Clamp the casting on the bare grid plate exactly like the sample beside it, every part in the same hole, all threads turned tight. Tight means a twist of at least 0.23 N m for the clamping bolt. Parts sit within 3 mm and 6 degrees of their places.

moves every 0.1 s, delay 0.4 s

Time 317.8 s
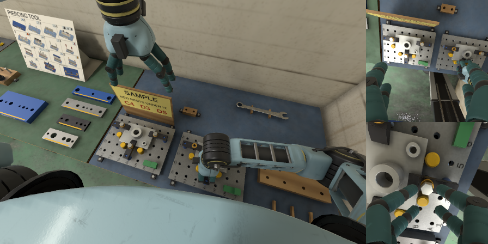C561 R524643278500600500504500400026t519479631i519521631m481520631r481480631e599592267 L479564315500600500599500486112t519566631i519434631m481434631r481566631e407526298

R510500494499432500500
R510499496499432500500
R510499498500432500500
R510499501500432500500e506473510
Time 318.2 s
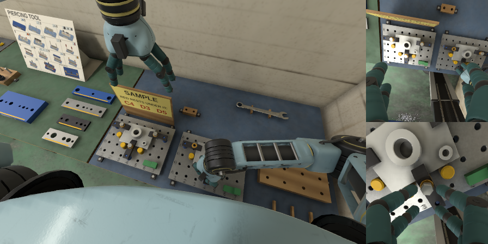C561 R526643275500600501578500437026t519479631i519521631m481520631r481480631e601585272 L479564315500600500599500486112t519566631i519434631m481434631r481566631e407526298

R510500503500432500500
R509500505500432500500
R508500506500432500500
R506499508500432500500
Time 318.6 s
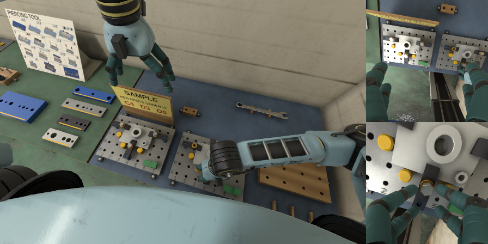C561 R529643274500600500599500517026t519479631i519521631m481520631r481480631e604577275 L479564315500600500599500486112t519566631i519434631m481434631r481566631e407526298

R504499508499433500500
R501499509500433500500
R500499507500447500500
R500499504500469499500
